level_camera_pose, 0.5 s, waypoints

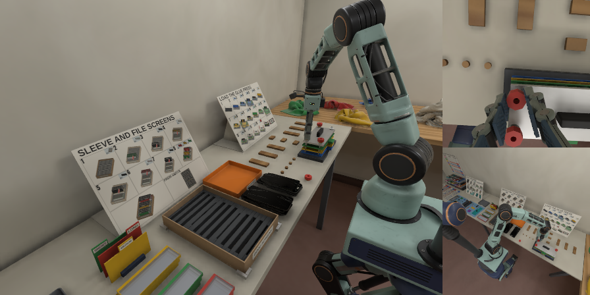R 372 424 978, 0 100 1, 29 -1 96, 25. Base. Camera 1360, -2 44 90, 100 5 0
R593606495500600501529499596025 B500500500

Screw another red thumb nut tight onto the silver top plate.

R593606494500600500599500516019
